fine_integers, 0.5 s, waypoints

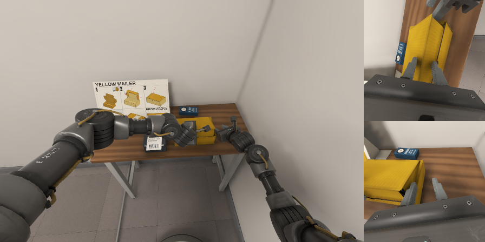R 678 -209 91, 81 25 -52, 34 -94 9, 40. L 636 -69 116, 66 -30 -69, -73 -5 -68, 37. Base. Head 0 47. Camera 129 0 738, 68 0 -73, 0 -100 0
67831,-20907,9132,-26100,-5234,-14813,4011,63622,-6936,11592,-18014,19276,-10397,3740,0,0,0,2,8194

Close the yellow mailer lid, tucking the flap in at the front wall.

65673,-22681,11333,-26220,-5174,-14738,4042,62482,-6968,9812,-18537,19610,-9982,3698,3,0,2,5,8188
